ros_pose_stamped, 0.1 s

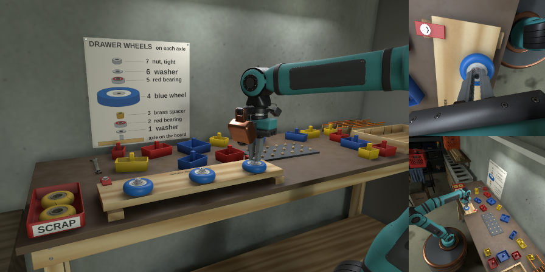R 377 60 84, 0 0 -100, -98 -21 0, 12. Base. Camera -185 670 345, 78 -58 -24, -59 -80 1
pose: {position: {x: 0.3768, y: 0.0597, z: 0.0842}, orientation: {x: 0.778, y: -0.629, z: 0.000, w: 0.001}}
gripper: {position: 0.0120}
base: {forward: 0.0000, left: 0.0000, turn_left: 0.000}

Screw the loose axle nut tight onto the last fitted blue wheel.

pose: {position: {x: 0.3772, y: 0.0598, z: 0.0826}, orientation: {x: 0.549, y: -0.836, z: -0.001, w: 0.001}}
gripper: {position: 0.0003}
base: {forward: 0.0000, left: -0.0001, turn_left: 0.000}
